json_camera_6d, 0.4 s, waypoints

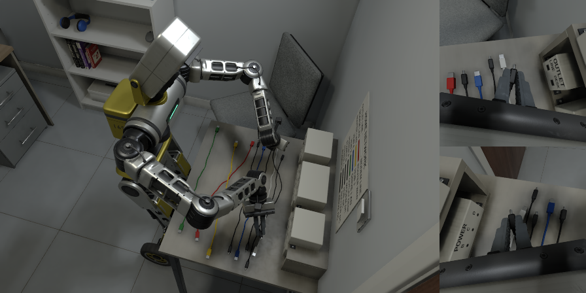R 153 320 1256, 10 97 21, -99 12 -11, 11. L 276 -20 1523, 39 7 92, 79 49 -38, 11. Base. Camera 1285, 1 -61 -79
{"right": {"position": [0.153, 0.320, 1.256], "rotation": [0.132, 0.199, -0.971, -0.986, 0.124, -0.109], "gripper": 0.011}, "left": {"position": [0.276, -0.020, 1.523], "rotation": [0.476, -0.869, -0.137, 0.787, 0.490, -0.376], "gripper": 0.011}, "base": [0.000, 0.000, 0.000]}

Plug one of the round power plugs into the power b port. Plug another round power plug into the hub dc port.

{"right": {"position": [0.109, 0.289, 1.256], "rotation": [0.446, 0.100, -0.890, -0.818, 0.450, -0.359], "gripper": 0.000}, "left": {"position": [0.211, 0.022, 1.469], "rotation": [0.684, -0.670, -0.289, 0.459, 0.703, -0.543], "gripper": 0.000}, "base": [0.000, 0.000, 0.000]}
